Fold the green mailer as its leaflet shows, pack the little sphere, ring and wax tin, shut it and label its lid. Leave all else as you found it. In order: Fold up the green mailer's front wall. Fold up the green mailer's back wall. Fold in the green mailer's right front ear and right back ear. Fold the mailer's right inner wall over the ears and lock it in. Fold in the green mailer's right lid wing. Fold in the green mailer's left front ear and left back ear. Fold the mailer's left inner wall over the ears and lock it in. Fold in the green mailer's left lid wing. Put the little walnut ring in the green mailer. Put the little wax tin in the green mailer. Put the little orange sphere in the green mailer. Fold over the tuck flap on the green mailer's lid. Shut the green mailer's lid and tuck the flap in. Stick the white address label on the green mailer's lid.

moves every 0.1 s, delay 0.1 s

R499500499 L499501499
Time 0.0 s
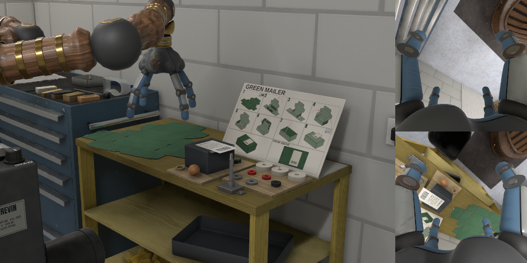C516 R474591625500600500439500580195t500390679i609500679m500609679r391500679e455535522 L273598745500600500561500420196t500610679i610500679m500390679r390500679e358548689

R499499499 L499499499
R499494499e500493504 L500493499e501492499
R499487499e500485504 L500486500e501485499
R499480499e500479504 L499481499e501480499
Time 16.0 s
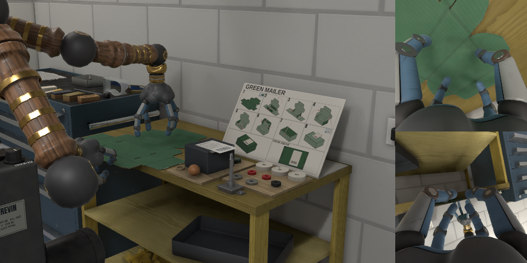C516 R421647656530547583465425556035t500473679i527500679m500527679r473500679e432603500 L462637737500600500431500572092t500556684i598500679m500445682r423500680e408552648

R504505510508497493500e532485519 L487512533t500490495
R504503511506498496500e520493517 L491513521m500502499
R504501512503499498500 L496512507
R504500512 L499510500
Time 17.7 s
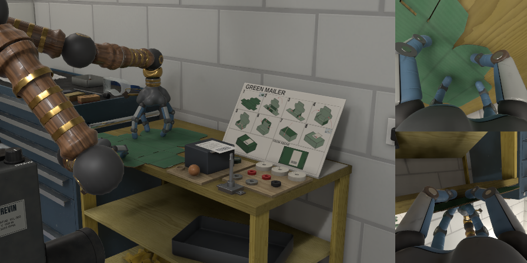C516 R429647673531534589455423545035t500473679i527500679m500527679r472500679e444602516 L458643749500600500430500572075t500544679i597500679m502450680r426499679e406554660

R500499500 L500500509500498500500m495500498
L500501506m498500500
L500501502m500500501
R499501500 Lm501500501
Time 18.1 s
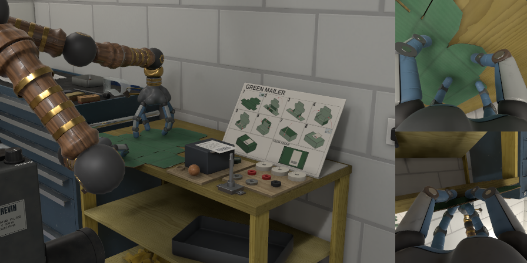C516 R430647673531534589455423545035t500473679i527500679m500527679r472500679e444602516 L458643752500600500428500570075t500545678i597500679m499450678r426499679e405554664

hold
Lm501500500
L499501501
R500501501500499499500 L499503502500499500500
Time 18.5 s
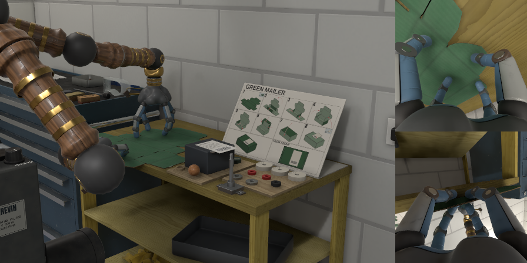C516 R430647673531534589455423545035t500473679i527500679m500527679r472500679e444602516 L459643752500600500429500570075t500545678i597500679m499450679r426499679e405554664

R502501502 L498506501
R504501504500498500500 L498506500r499501500
R505501505500497500500 L498506500t500500501m499500501
R504501504 Lt500499501r498502501
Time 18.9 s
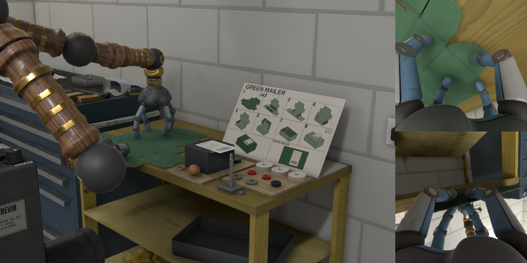C516 R431647674530533589454423544035t500473679i527500679m500527679r472500679e445601516 L459643753501600500428500569075t500545678i597500679m500450678r426500679e405554665

Lt500499502m498500502
hold
Lm497500502r499500500
Rt500501500i498500500m500499500r502500500 Lt500501499m499500499r501499499
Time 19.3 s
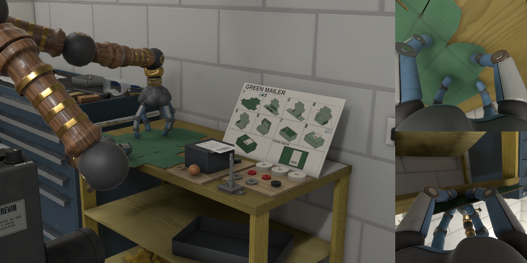C516 R432647675528533590453423543035t500473679i527500679m500527679r472500679e446600517 L459643753500600500428500569075t500544680i597500679m500450679r424501680e405554665

Rt500505500i495500500m500495500r506500500 Lt500501498
Ri495500500 Lt500502497m499500498
Rt500505500i494500500m500494500r506500500 Lm498500499r501499500
Rt500505500i494500500m500494500r506500499 Lt500501500m497501500r501499501
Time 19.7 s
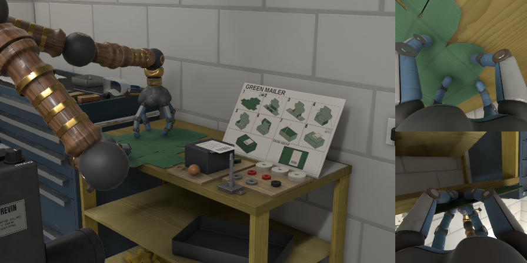C516 R432647675528534590453423543027t500477679i523500679m500523679r477500679e446600517 L459643753501600500428500569076t500545677i597500679m500450678r425501678e405554665

Rt500505500i494500499m500494499r506500499 Lt500499501m498500501r501498501
Rt500505500i499500499m500494499r506500499
Rt500505500m500494500r505500500 Lt500499501m502500501r500500501
Rt500505500r500500499 Lt500499502m503499502
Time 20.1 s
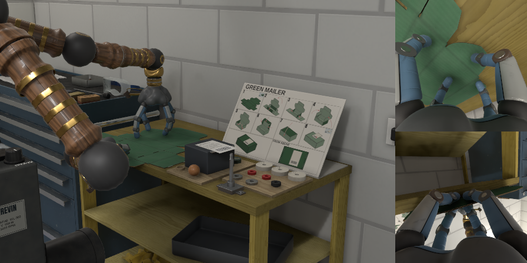C516 R432647675528533590453423543014t500483679i520500679m500517679r483500679e446600517 L459643753501600500428500569075t500545678i598500679m499450678r425500679e405554665

Rt500505500m500495500r499500500 Lm504499502
Rt500500499m500494500 Lt500498502m505499503
Rm500494500r499499500
Rt500509495i489500494m500489493r511499494 Lm506498502
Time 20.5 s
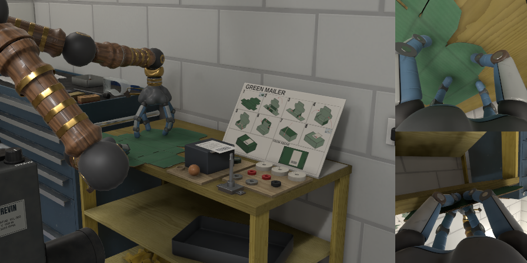C516 R432647675528533590453423543007t500485679i521500679m500512680r482501679e446600517 L459643753500600500428500569074t500544680i597500679m499451680r425500679e405554665

Rt500521488i474501484m500476481r526500483
Rt500530481i462501473m500464469r537500472
Rt500529480m501461466r536498472
Rt500527481i471502478m501460466r534496473
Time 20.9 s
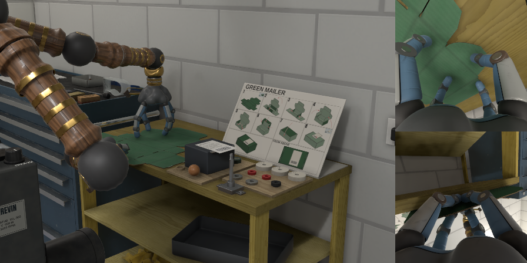C516 R432646675528533590453423543002t500490677i513499675m499511678r488503676e446600517 L459642753500600500427500569074t500544680i597500679m500450680r425500679e405554666

R498503500i472502479m501460467
Rr533495474
R498503500498500500500
R498502501
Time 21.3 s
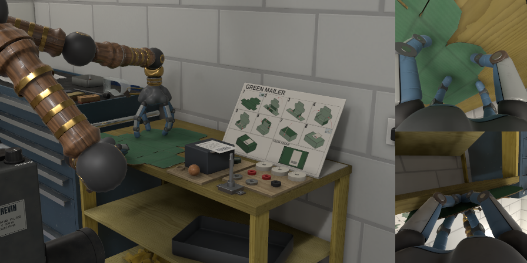C516 R432646675529532590453423543002t500490677i512499675m499511678r488503676e445601517 L459642753500600500427500569074t500544680i597500679m501450680r425500679e405554666

R499499501497500502500i472503480m501460466
R500494502495500504500
R503484504492500506500
R505475506488500510500
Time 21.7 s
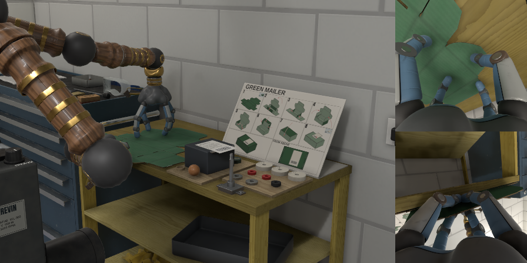C516 R432644676528537589457423546001t500490677i512499675m500511678r488502676e448599518 L459642753501600500427500569074t500544680i597500679m501450680r425500679e405554666

R506470508486500512500t499526481i473504480m500460466r534498473
R506468510486499512500
R508468512486499513500
R510468514485499513500 Lt500501498m498499498
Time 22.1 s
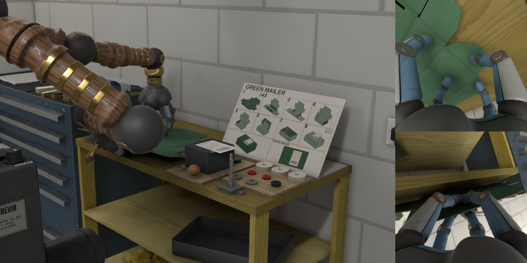C516 R434632678519557580470426560001t500490677i512499675m499511678r489502676e466583528 L459642753500600500428500569074t500544681i597500679m501451680r425500679e405554666

R512468516485499513500t499526481i474504481m499460465e540428542 Lt500502496m497497498
R514469519486499513500e532429541 Lt500503495i501500501m496495498
R517471522486500512500t499526481i474504482e525431539 Lt500501498m498498499
R519472524486500512500t499526481i475504482e517439538 Lt500500501m501501500r500499500
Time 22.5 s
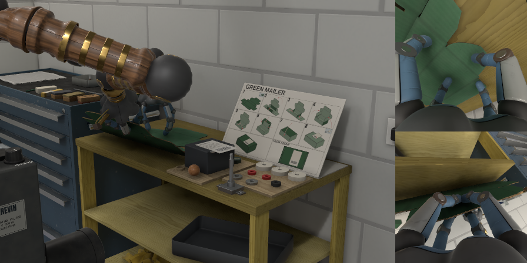C516 R440619683506575566484435574001t500490677i512500675m499511678r489502676e481557543 L459643753500600500428500569079t500546676i597500679m498448678r425500679e405554666

R522476526487499512500t498526481e508461533 Lt500499503i502501500
R524480528487499513500t498526481m499459465e500488532
R526484529487499513500t498526481i476504483e496500536
R528487531486499513500t498526481m499459464 Lt500499500i500500499r501500500
